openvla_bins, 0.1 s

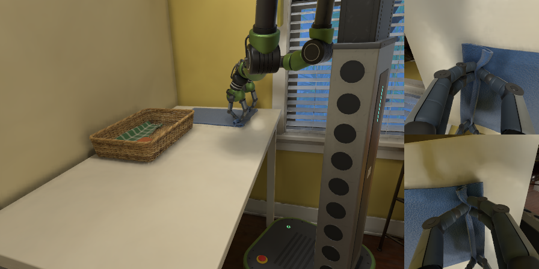R 266 -149 1509, 25 93 26, 87 -10 -48, 0, tips 0 -14 143, 12 0 145, -12 0 145. L 188 -81 1343, 25 93 26, -87 10 48, 0, tips 0 18 143, 12 0 145, -12 2 145. Base. Camera 1220, -7 -93 -35

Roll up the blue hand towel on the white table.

128 128 128 128 128 128 0 128 128 128 128 128 128 128 128 128 128 128 128 128 128 128 0 128 128 128 128 128 128 128 128 128 128 128 128
